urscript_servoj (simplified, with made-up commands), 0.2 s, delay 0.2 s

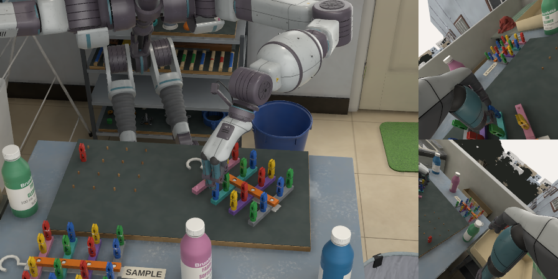R joints 156 82 -69 111 -86 103 -151, 550 -479 363, 0 0 -100, 100 0 0, 119, tips 21 -14 152, 30 130 154, 6 130 155. L joints 137 37 -93 91 91 -54 11, 862 34 94, 4 -4 -100, -71 70 -6, 3, tips 21 -43 152, 24 -75 154, 9 -56 78. Torso joints 277. Camera 2087 -288 1240, -76 19 -63, 25 97 -1
right: servoj([2.7194, 1.4225, -1.2019, 1.9317, -1.5046, 1.8015, -2.6278])
right: rq_move(0)
right: set_thumb([0.021, -0.014, 0.152])
right: set_index([0.030, 0.130, 0.154])
right: set_middle([0.006, 0.130, 0.155])
left: servoj([2.3894, 0.6524, -1.6188, 1.5879, 1.5885, -0.9358, 0.2006])
left: rq_move(250)
left: set_thumb([0.021, -0.043, 0.152])
left: set_index([0.024, -0.075, 0.154])
left: set_middle([0.009, -0.056, 0.078])
set_torso([0.277])

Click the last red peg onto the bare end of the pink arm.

right: servoj([2.7199, 1.4222, -1.2016, 1.9305, -1.5045, 1.8019, -2.6284])
left: servoj([2.4573, 0.6116, -1.6624, 1.6917, 1.4810, -0.9605, 0.4772])
left: rq_move(216)
left: set_thumb([0.022, -0.031, 0.153])
left: set_index([0.022, -0.085, 0.155])
left: set_middle([0.009, -0.056, 0.088])
